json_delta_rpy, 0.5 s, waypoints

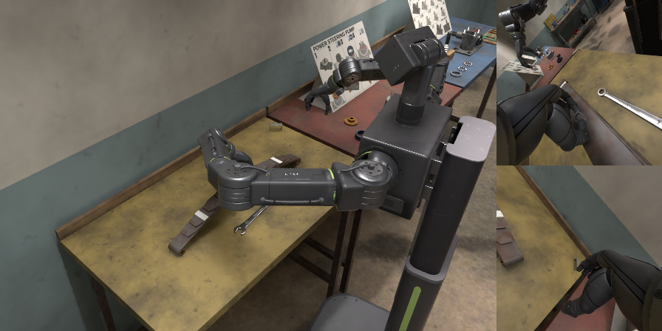R 434 -328 162, 0 0 -100, 99 10 0, 58, tips 12 4 105, 18 75 105, 4 74 105, -10 75 102, -23 76 91. L 494 104 106, 0 1 -100, 38 93 1, 6, tips 14 -26 90, 15 -52 92, 5 -38 53, -9 -36 47, -18 -35 43. Base. Camera -122 1065 1038, 42 -67 -61, -85 -53 1

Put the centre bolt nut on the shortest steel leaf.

{"right": {"position": {"x": -0.6, "y": 0.9, "z": 0.6}, "thumb": {"thumb_x": 0.4, "thumb_y": -0.3, "thumb_z": 0.0}, "index": {"index_x": 0.0, "index_y": -0.2, "index_z": 0.0}, "ring": {"ring_x": 0.0, "ring_y": 0.1, "ring_z": 0.0}, "little": {"little_x": 0.1, "little_y": 0.2, "little_z": 0.5}}, "left": {"position": {"x": 0.6, "y": 1.7, "z": -0.9}, "rotation": {"roll": 0.0, "pitch": -0.2, "yaw": 43.0}, "grip": 0.16, "thumb": {"thumb_x": 0.0, "thumb_y": 4.8, "thumb_z": 0.0}, "index": {"index_x": -0.1, "index_y": -5.9, "index_z": -1.1}, "middle": {"middle_x": 0.0, "middle_y": 0.0, "middle_z": -0.1}, "ring": {"ring_x": -0.4, "ring_y": -0.4, "ring_z": 0.4}, "little": {"little_x": 0.3, "little_y": 0.0, "little_z": 0.0}}, "base": {"forward": 0.0, "left": 0.1, "turn_left": 0.0}}
